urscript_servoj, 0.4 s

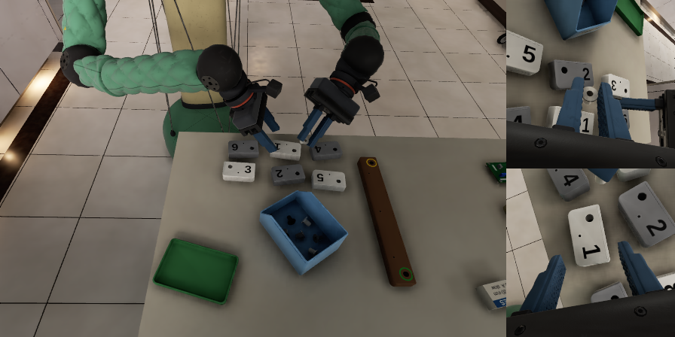R joints 49 10 -50 91 -125 80 -17, 818 183 53, 16 55 -82, 96 -27 0, 58. L joints 31 39 -24 103 -113 61 23, 866 249 93, 55 -60 -58, -28 -78 55, 16. Torso joints 694. Camera 1284 54 569, -59 11 -80, 13 99 4
servoj([0.8479, 0.1719, -0.8747, 1.5797, -2.1796, 1.3919, -0.3025]) # right
rq_move(120) # right
servoj([0.5403, 0.6880, -0.4136, 1.8003, -1.9676, 1.0594, 0.3973]) # left
rq_move(217) # left
set_torso([0.694])

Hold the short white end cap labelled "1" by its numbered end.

servoj([0.8479, 0.1718, -0.8747, 1.5784, -2.1793, 1.3913, -0.3035]) # right
servoj([0.4109, 0.7778, -0.4028, 1.8813, -1.8674, 0.8090, -0.2496]) # left
rq_move(255) # left
